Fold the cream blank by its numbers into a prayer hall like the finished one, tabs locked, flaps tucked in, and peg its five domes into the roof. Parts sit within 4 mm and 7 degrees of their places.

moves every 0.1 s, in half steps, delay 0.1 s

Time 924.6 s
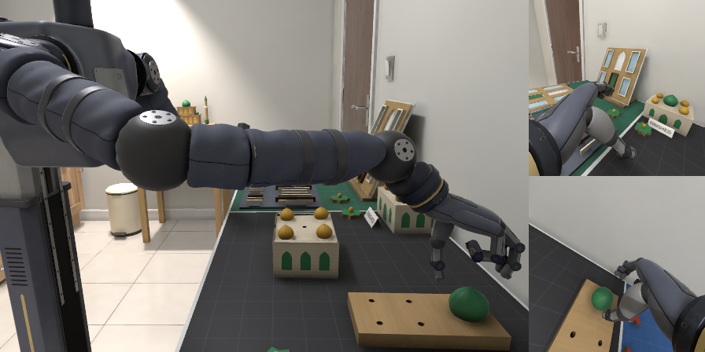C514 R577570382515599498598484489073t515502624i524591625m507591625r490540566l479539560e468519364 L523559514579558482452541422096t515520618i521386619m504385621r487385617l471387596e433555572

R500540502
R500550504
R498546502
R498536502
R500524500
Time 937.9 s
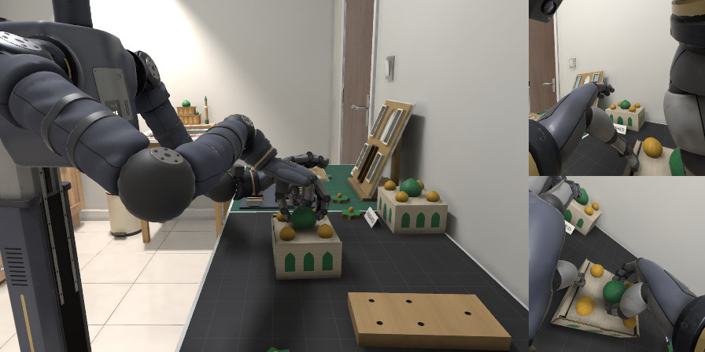C514 R520569443516599498598484489045t515516624i523575625m507577625r490543556l478541551e466531369 L530561471588544485455571446096t518533611i521386619m504385621r487385617l471387596e447568540

Lt489508491
Rt502524495i499489498m500488497
R502502502t504533491i498484496m499484495 Lt486508491
R502500504t504534491m499483495 Lt487508491
R502498504t504535490i498482496m499482495 Lt485508491
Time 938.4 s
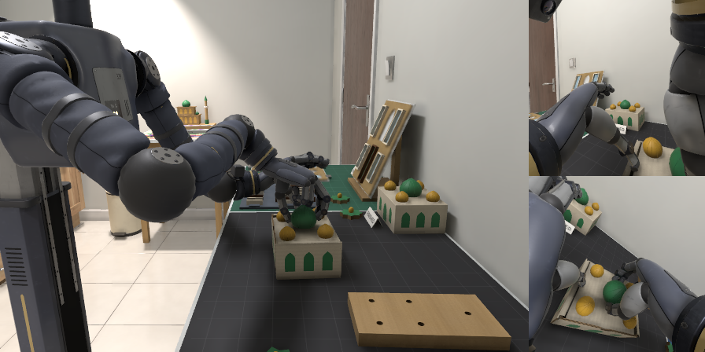C514 R520569443515599498598484489044t514516624i524574625m507577625r490543556l478541551e466531369 L530561471588544485455571446096t518533611i521386619m504385621r487385617l471387596e447568540

R504496504t504535490 Lt487509491
R504496502 Lt486509491
R502496500 Lt486508491
hold
Rt504533491i499485496m500484495 Lt488509491
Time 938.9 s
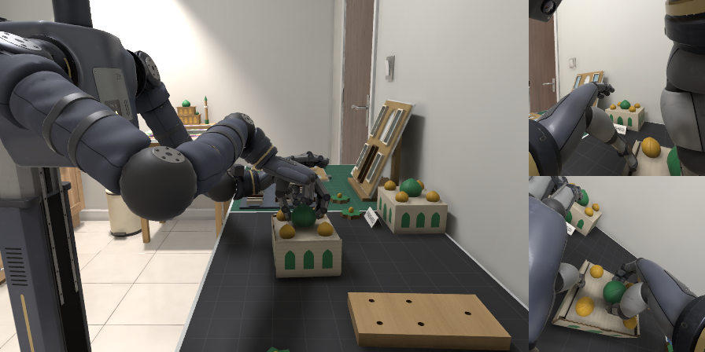C514 R520568444515599498598484489043t514516624i523573625m506576625r490543556l478541551e467531370 L530561471588544484455570445096t516532611i521386619m504385621r487385617l471387596e447568539

Rt503525495i499489498m500488497r499501499
Lt487509491
R502500502 Lt487508491
hold
Lt490510491
